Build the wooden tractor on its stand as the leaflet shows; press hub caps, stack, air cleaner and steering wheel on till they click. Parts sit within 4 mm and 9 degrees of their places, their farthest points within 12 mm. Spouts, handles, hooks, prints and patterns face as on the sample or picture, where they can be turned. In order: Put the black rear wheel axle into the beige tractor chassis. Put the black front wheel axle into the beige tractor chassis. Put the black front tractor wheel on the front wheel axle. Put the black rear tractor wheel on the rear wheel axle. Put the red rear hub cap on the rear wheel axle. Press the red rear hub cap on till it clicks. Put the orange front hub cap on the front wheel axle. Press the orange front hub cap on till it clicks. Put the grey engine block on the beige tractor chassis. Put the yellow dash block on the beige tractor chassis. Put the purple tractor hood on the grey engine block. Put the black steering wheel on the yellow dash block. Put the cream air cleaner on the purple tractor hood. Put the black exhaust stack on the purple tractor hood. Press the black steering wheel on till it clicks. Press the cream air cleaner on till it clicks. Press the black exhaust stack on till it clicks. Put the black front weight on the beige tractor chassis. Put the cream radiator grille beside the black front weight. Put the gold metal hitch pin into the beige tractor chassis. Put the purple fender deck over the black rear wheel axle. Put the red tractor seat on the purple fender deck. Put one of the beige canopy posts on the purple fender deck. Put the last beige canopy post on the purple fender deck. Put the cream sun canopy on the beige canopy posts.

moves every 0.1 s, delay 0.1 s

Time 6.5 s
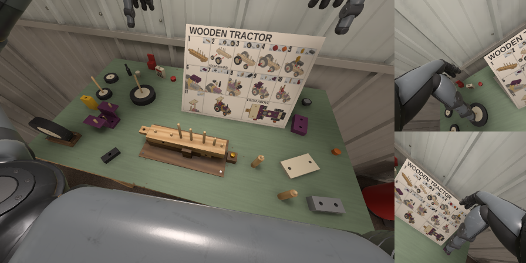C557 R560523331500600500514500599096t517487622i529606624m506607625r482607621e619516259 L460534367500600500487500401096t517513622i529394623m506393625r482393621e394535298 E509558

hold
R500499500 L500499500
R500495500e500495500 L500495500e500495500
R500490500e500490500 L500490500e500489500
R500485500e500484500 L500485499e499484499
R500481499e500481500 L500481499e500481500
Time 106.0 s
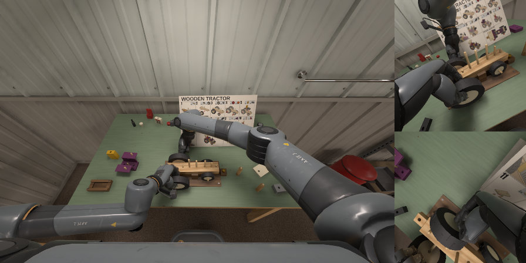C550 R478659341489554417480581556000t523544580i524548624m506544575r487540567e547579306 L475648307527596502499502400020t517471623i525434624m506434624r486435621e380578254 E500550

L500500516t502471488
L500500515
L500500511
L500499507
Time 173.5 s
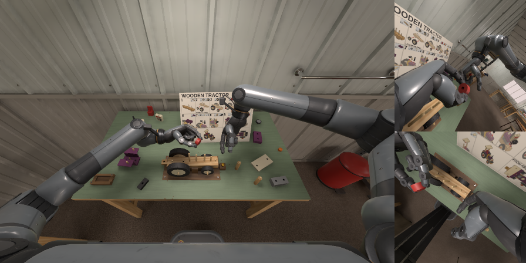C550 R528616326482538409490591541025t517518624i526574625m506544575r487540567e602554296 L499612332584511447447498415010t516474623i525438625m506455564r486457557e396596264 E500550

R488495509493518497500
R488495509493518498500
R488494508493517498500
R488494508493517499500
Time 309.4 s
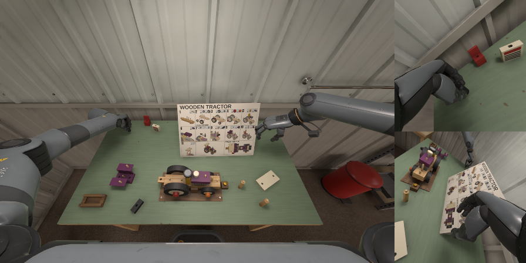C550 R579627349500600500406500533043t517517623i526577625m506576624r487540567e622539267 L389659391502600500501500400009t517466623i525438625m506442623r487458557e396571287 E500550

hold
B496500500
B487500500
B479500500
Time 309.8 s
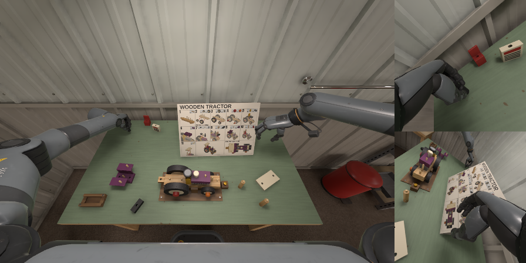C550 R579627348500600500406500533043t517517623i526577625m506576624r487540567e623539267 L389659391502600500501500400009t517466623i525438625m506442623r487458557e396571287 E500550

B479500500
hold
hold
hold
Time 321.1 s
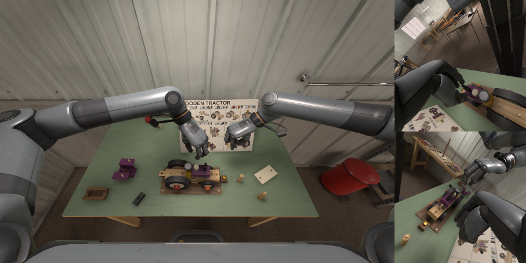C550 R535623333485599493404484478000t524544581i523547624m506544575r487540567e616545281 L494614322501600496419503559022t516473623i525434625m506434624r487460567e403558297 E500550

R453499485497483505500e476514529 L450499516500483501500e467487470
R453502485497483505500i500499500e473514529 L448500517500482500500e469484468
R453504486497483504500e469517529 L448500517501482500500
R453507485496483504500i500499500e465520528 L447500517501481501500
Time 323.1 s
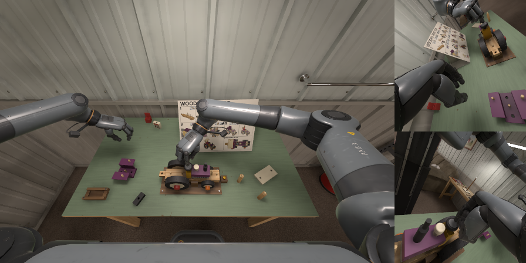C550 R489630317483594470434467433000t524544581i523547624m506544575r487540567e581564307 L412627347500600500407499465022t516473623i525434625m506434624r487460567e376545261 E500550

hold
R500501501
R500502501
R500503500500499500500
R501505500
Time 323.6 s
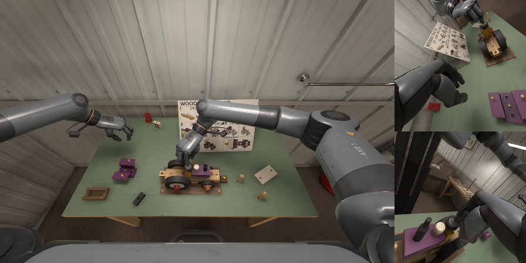C550 R489630318483594470434467433000t524544581i523547624m506544575r487540567e580565307 L412627347500600500406499465022t516473623i525434625m506434624r487460567e376545261 E500550

R501507500
R500508500
R500508499
R500511499501500500500
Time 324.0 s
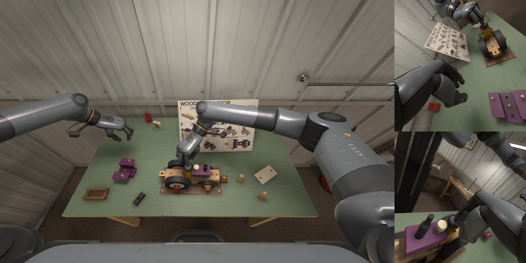C550 R489632318483594470434466433000t524544581i523547624m506544575r487540567e580566307 L412627347500600500406499465022t516473623i525434625m506434624r487460567e376545262 E500550

R500515500e498503500
R501517500
R501518500
hold
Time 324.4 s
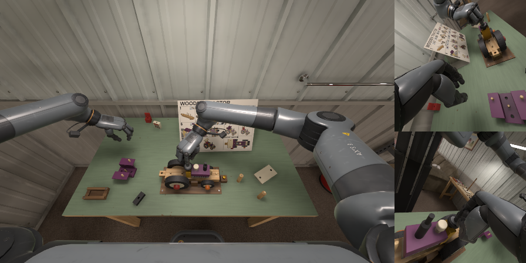C549 R488633319482594470434466432000t524544581i523547624m506544575r487540567e579566308 L412627348499600500406499465022t516473623i525434625m506434624r487460567e376546262 E500550

hold
R500517500
R500512500
R501506500
R502498500
R504490500
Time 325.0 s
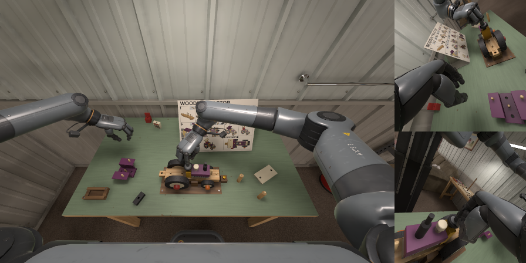C549 R489632318483594470434466432000t524544581i524548624m506544575r487540567e579566307 L412627347499600500406499465022t516473623i525434625m506434624r487460567e376545262 E500550

R512488499
R521493499e516491495
R521501499
R514507500
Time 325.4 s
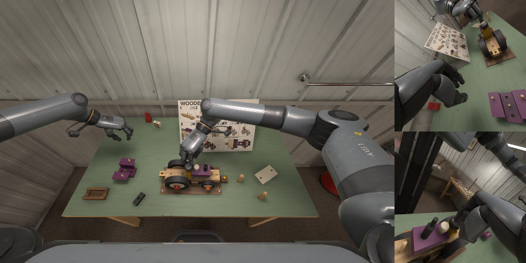C550 R495629318483594471434467432000t524544581i523547624m506544575r487540567e586563305 L412627347500600500406500465022t516473623i525434625m506434624r487460567e376545261 E500550

R507512500
R502512500
R500511499
R500509499
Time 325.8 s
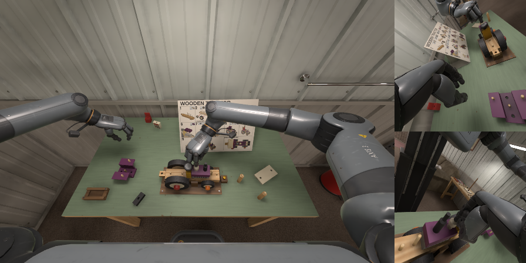C550 R498633318483594471434467432000t524544581i523547624m506544575r487540567e587564304 L412627347500600500406499465022t516473623i525434625m506434624r487460567e376545261 E500550

R501512500
R501515500
R501517501
R500518500
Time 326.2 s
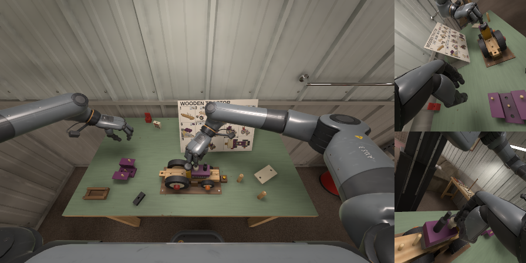C549 R497634319482594470434466432000t524544581i524547624m506544575r487540567e585566305 L412627347499600500406500465022t516473623i525434625m506434624r487460567e376545262 E500550

R500518500
hold
R501516500i500498499
R501512500
R500504500e502496500
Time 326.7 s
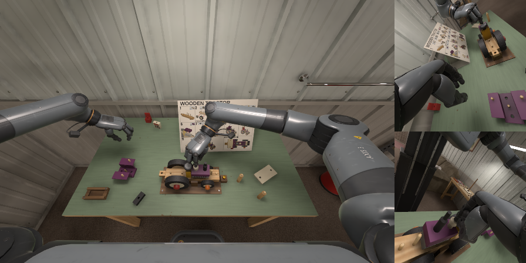C549 R497634319482594470435466432000t524544581i524548624m506544575r487540567e585566305 L412627348499600500406500465022t516473623i525434625m506434624r487460567e376546262 E500550

R500496500i500499500
R500491500
R500488500i500499500
R501492499 L500499499
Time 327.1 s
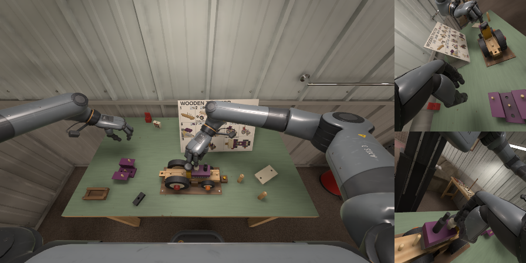C550 R498632318483594470434467433000t524544581i524548624m506544575r487540567e587564304 L412627347500600500406499465022t516473623i525434625m506434624r487460567e376545261 E500550

Ri500499500
R500500500
hold
hold
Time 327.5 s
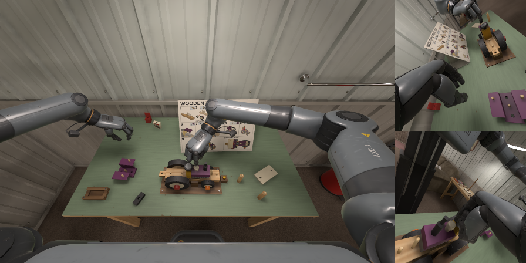C550 R498630318483594471434467432000t524544581i524547624m506544575r487540567e587563304 L412627347500600500406500465022t516473623i525434625m506434624r487460567e376545261 E500550

hold
hold
R500496500
R500492500
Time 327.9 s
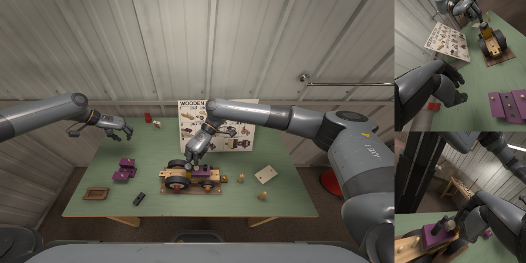C550 R498630318483594471434467432000t524544581i523547624m506544575r487540567e587563304 L412627347500600500406499465022t516473623i525434625m506434624r487460567e376545261 E500550

R502486500
R504482499
R513484499e512487496
R521491499
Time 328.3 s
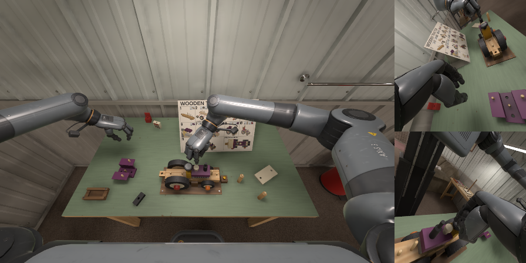C550 R498625318483594471434467432000t524544581i523547624m506544575r487540567e589561304 L412627347500600500406500465022t516473623i525434625m506434624r487460567e376545261 E500550

R522499499
R518504499
R511507499
R503509500
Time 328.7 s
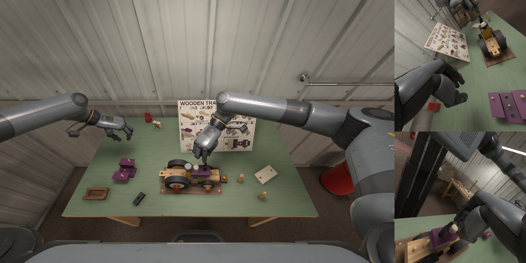C550 R507623317483594471434467432000t524544581i523547624m506544575r487540567e595558301 L412627347500600500406499465022t516473623i525434625m506434624r487460567e376545261 E500550

R500510500
R499510500
R501512500
R501515500
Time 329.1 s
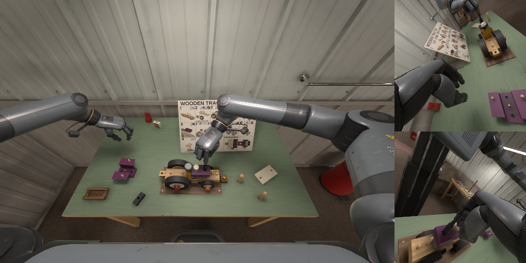C550 R507625318483594470434467432000t524544581i524549625m506544575r487540567e595560301 L412627347500600500406500465022t516473623i525434625m506434624r487460567e376545262 E500550

R502516501
R502518501
hold
hold
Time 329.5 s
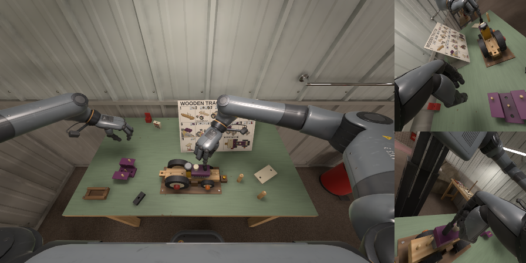C549 R507626318482594470435466433000t524544581i524552626m506544575r487540567e594561302 L412627348499600500406500465022t516473623i525434625m506434624r487460567e376546262 E500550

R501515500i499493498
R501512500
R501504501i499491497e501496500
R501495501i499492497e501492501
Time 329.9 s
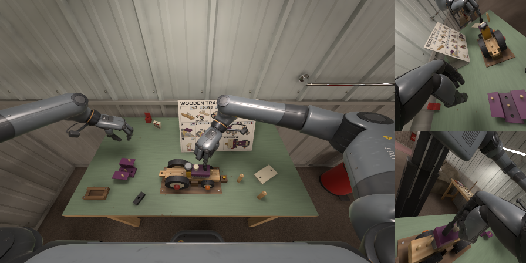C549 R508626318482594470434466433000t524544581i524549624m506544575r487540567e595560301 L412627347500600500406500465022t516473623i525434625m506434624r487460567e376545262 E500550

R501491501i499492497
R500489500i500496499
R500491499i500501500
Ri500501500
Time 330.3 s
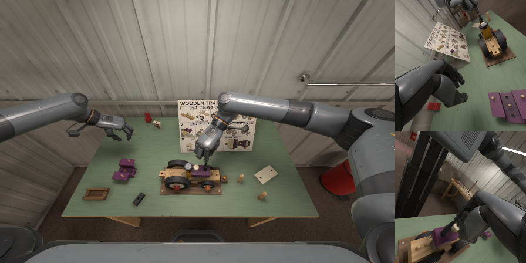C550 R508622317483594471434467432000t524543581i523546623m506544575r487540567e595557301 L412627347500600500406499465022t516473623i525434625m506434624r487460567e376545261 E500550

Ri500501501
Ri500501501
hold
hold
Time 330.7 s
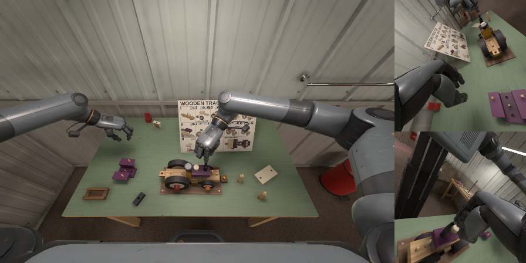C550 R508622317483594471434467432000t524544581i524548624m506544575r487540567e596557300 L412627347500600500406499465022t516473623i525434625m506434624r487460567e376545261 E500550

Ri500499500
hold
hold
R500502500
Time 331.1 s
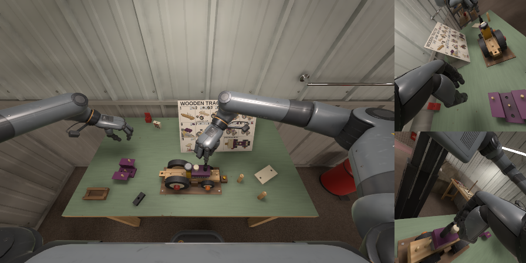C550 R508622317483594471434467432000t524544581i523547624m506544575r487540567e596557301 L412627347500600500406499465022t516473623i525434625m506434624r487460567e376545261 E500550

R500503500
R500505500499500500500
R500507500
R500507500
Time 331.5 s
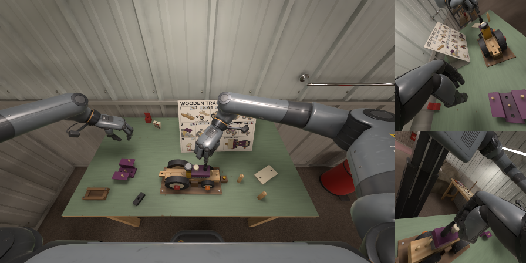C550 R508624317483594470434466433000t524544581i523547624m506544575r487540567e595558301 L412627347500600500406499465022t516473623i525434625m506434624r487460567e376545261 E500550

R501506500
R501505500500501500500
R500505500
R500506500i500499500
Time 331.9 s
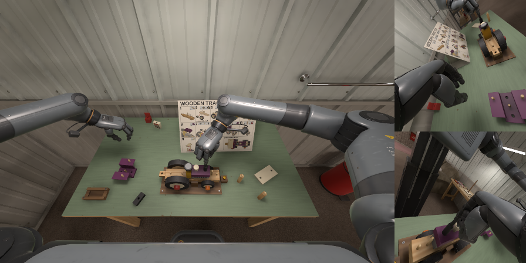C550 R508626317483594470434466433000t524544581i523547624m506544575r487540567e595560301 L412627347500600500406499465022t516473623i525434625m506434624r487460567e376545261 E500550

R501507500
R501509500
R501511501
R501512501
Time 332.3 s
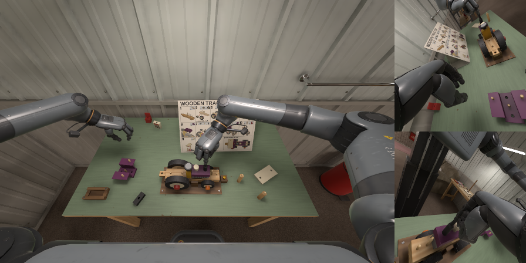C549 R507626318482594470434466433000t524544581i524547624m506544575r487540567e595560301 L412627347500600500406500465022t516473623i525434625m506434624r487460567e376545262 E500550

R501513500
R501515500
R501517500
R502518501
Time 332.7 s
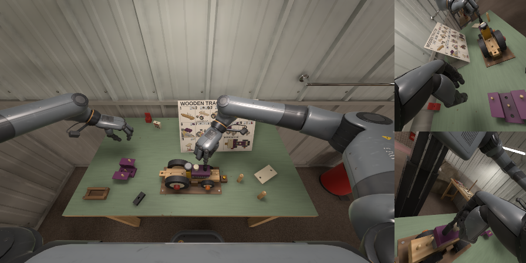C549 R507626318482594470434466433000t524544581i523547624m506544575r487540567e594561302 L412627348500600500406500465022t516473623i525434625m506434624r487460567e376546262 E500550

R502519501
hold
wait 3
R502516500
R502512500e500500500
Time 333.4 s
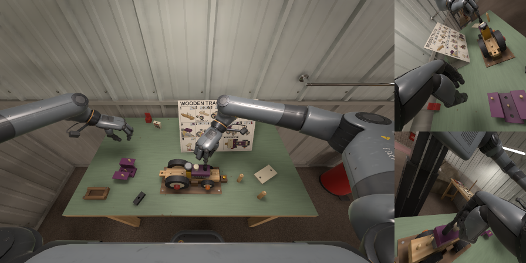C549 R507626318482594470434466433000t524544581i523547624m506544575r487540567e594561302 L412627348500600500406500465022t516473623i525434625m506434624r487460567e376546263 E500550

R501503500i500498499
R501495500
R500490500i500499500
R500487500
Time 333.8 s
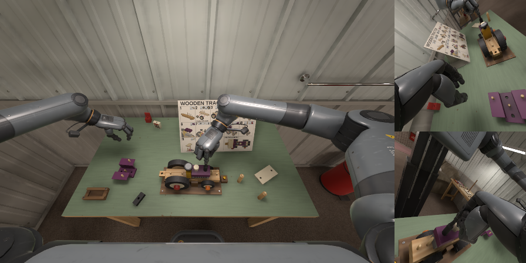C550 R508625317483594470434466433000t524543581i523547624m506544575r487540567e595559300 L412627347500600500406499465022t516473623i525434625m506434624r487460567e376545261 E500550

hold
R500497499i500501500
Ri500501500
hold
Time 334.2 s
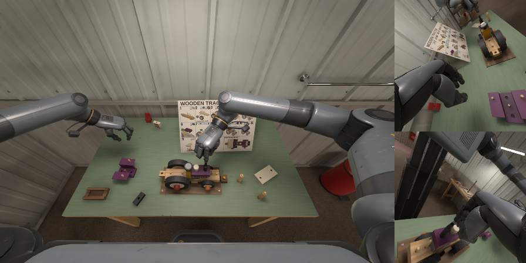C550 R508622317483594470434466433000t524544581i523547623m506544575r487540567e596558301 L412627347500600500406500465022t516473623i525434625m506434624r487460567e376545261 E500550

hold
hold
hold
Lt500501501i500498501
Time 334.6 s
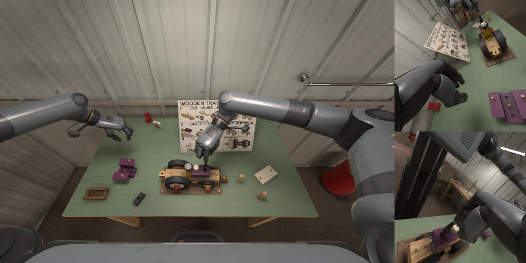C550 R508622317483594470434466433000t524544581i524548624m506544575r487540567e596558300 L412627347500600500406499465022t516473623i525434625m506434624r487460567e376545261 E500550

Lt500510502i501488502m500507496
Lt500523502i502475502m500520477
Lt501533499i503469499m500521461
Lt501530497i503475497m500512461
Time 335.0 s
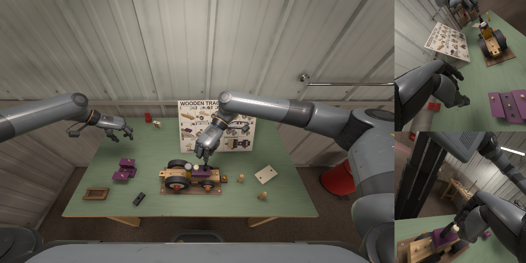C550 R508622317483594470434466433000t524544581i524548624m506544575r487540567e596558300 L412627347500600500406499465040t516489626i527414627m506450608r487460567e376545261 E500550

Lm500502476
Lm500500490
hold
hold
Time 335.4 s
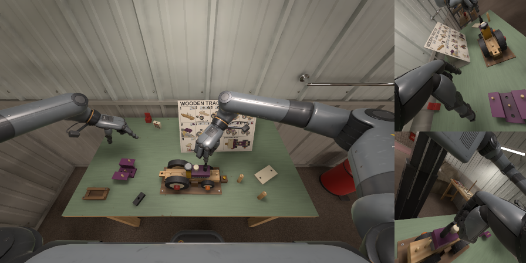C550 R508622317483594470434466433000t524544581i524548624m506544575r487540567e596558301 L412627347500600500406499465070t517513622i529397624m506456576r487460567e376545261 E500550

R500499500 L501501498500503499500t500495502i500505501m500500499
R500498500 L502503495500506499500t500489502i499511501
R502495501 L503506491500511500500t500489501i499510500
R505494502501502500500 L505509487500515500500t500489501i500507499
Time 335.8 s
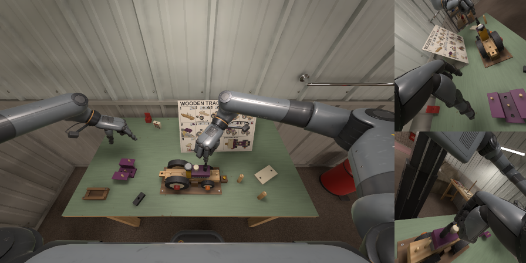C550 R508622317483594470434466433000t524544581i524548624m506544575r487540567e596558300 L413628346500600500404500470059t517506623i528406626m506456575r487460567e376546262 E500550

R515496506502507499500i500499500 L506510485500518500500t500493500i500500499
R526500510503512498500e521489485 L506510484500519500500i500501500
R535502513503515497500e524486481 L506509484500519500500t500507499i500502500
R538503514504516497500 L506510484499519500500t499500500i499508500m500500499r500500499
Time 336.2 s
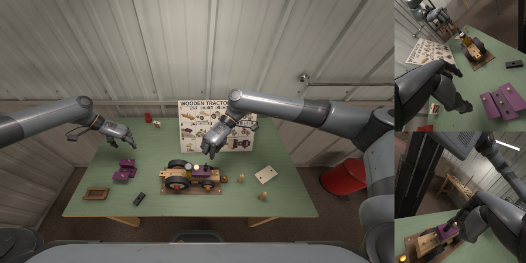C550 R515621321481595475425470441000t524544581i523547624m506544575r487540567e601555297 L415632339500600500400500497048t517498624i528409625m506456575r487460567e377549263 E500550

R539504515504517496500 L506510484499519500500t500498500i500501500m500499500r500499500
R538504515504517496500 L506510484500519500500t500491500i500503500m500500499r500500499
R538504515503517496500 L505510484500519500500t500502499i500496500m500500501r500500501
R538504515503518496500 L506510484499519500500t500502500i500499500
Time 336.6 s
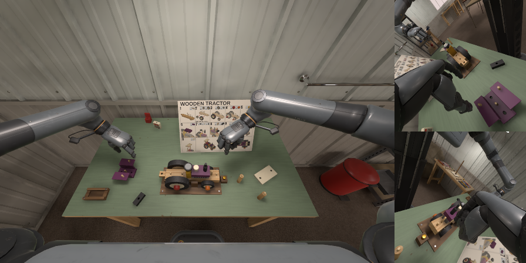C550 R534623329482597486410478463000t524544581i523547624m506544575r487540567e614549284 L418637332500600499404501529044t517496624i527413625m506456574r487460566e378553265 E500550

R538504515503518495500e514487480 L506510484499519500500t500502500i500497500
R538504515503517495500e511485481 L506510485500518500500t500499500
R537503515502517495500 L506510485500518501500e503502507
R537503515502517495500 L506510484500519501500e503504506
